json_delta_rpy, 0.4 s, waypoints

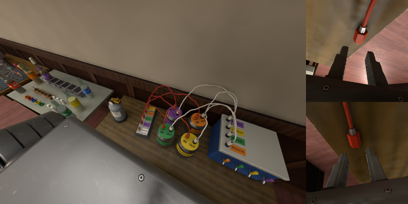R 148 -279 778, 1 -44 -90, 100 2 1, 31. L 77 376 778, -18 55 -82, -94 -33 -2, 31. Base. Camera 118 36 1609, 56 30 -77, 47 -88 0

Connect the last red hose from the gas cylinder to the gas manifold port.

{"right": {"position": {"x": 0.2, "y": 1.8, "z": -11.6}, "rotation": {"roll": -2.8, "pitch": 0.1, "yaw": -1.3}}, "left": {"position": {"x": -0.5, "y": 0.2, "z": -11.1}, "rotation": {"roll": 1.6, "pitch": 0.8, "yaw": 0.0}}}
